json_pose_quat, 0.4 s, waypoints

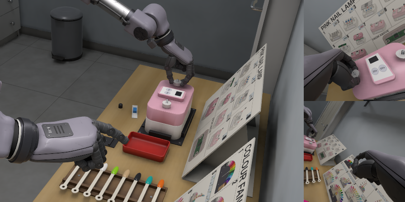R 329 -200 293, 35 33 -88, 64 60 48, 0, tips 32 78 95, 26 110 122, 5 41 64, -11 37 59, -27 36 54. L 328 458 118, -1 -1 -100, -98 -21 1, 18, tips 14 -31 124, 22 -64 125, 5 -63 124, -12 -42 56, -28 -40 51. Base. Camera 537 -690 759, -20 82 -53, 95 30 10
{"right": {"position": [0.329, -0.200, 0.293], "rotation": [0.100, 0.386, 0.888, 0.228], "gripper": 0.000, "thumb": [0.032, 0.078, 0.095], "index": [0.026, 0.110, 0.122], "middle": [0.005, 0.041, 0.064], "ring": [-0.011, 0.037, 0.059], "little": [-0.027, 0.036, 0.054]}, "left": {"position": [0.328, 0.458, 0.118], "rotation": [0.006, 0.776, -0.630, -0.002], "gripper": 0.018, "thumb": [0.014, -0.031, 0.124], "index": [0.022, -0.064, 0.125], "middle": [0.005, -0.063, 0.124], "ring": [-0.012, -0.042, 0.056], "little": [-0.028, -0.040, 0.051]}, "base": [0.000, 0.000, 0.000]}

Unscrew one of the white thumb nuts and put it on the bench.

{"right": {"thumb": [0.032, 0.079, 0.095], "index": [0.027, 0.110, 0.122], "ring": [-0.011, 0.037, 0.058]}, "left": {"position": [0.330, 0.457, 0.118], "rotation": [0.000, 0.953, -0.304, -0.003], "gripper": 0.003, "thumb": [0.018, -0.054, 0.115], "index": [0.021, -0.052, 0.121], "middle": [0.005, -0.053, 0.120], "little": [-0.027, -0.039, 0.052]}}
